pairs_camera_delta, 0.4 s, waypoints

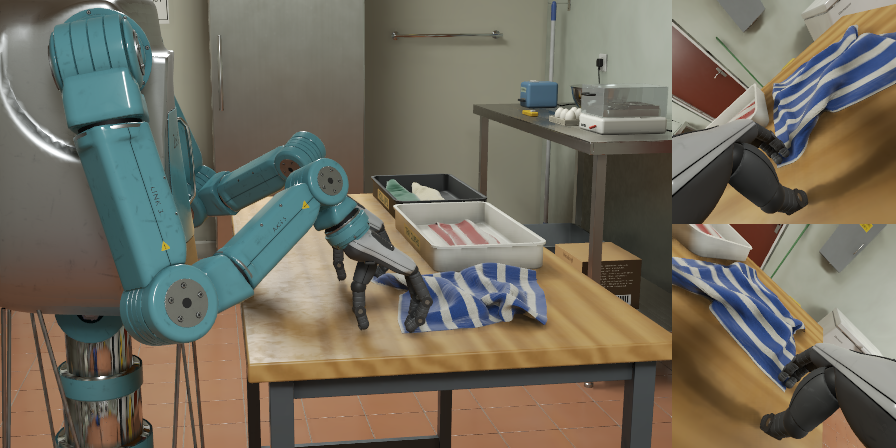R 73 137 1364, -2 98 21, 100 1 6, 51, tips 15 14 124, 21 80 126, 4 79 125. L 42 81 1628, -2 98 20, -96 4 -28, 51, tips 15 -14 125, 21 -80 126, 4 -79 125. Base. Camera 437, -1 -98 -21

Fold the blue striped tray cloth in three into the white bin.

R: position x=-10 y=+2 z=-2 rotation rx=+0.0 ry=+1.8 rz=+0.8 grip=-1 thumb thumb_x=+0 thumb_y=+0 thumb_z=+0 index index_x=+0 index_y=-1 index_z=+0 middle middle_x=+0 middle_y=+0 middle_z=+0 | L: position x=-14 y=+2 z=+1 rotation rx=+0.0 ry=-0.9 rz=+0.4 grip=-1 thumb thumb_x=+0 thumb_y=+0 thumb_z=+0 index index_x=+1 index_y=+2 index_z=-1 middle middle_x=+0 middle_y=-1 middle_z=+0 | base forward=+0 left=+0 turn_left=+0.0
